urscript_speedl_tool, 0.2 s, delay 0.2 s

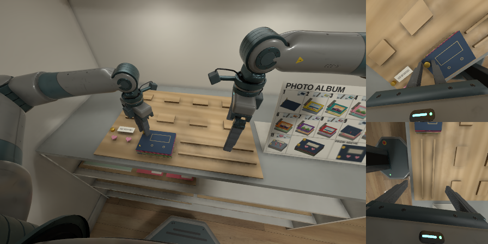R 159 361 293, 0 100 1, 28 -1 96, 128. L -172 471 383, 0 100 0, 77 0 -64, 30. Base. Head 9 47. Camera 528, 0 73 68, 100 0 0

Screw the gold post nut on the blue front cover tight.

speedl(in_tool([0.000, 0.000, 0.000, 0.00, 0.00, 0.00]), a=5) # right
rq_move(0) # right
speedl(in_tool([0.002, 0.001, 0.000, 0.01, 0.00, -1.88]), a=5) # left
rq_move(196) # left
set_base([0.000, 0.000, 0.00])
set_head([0.00, 0.00])
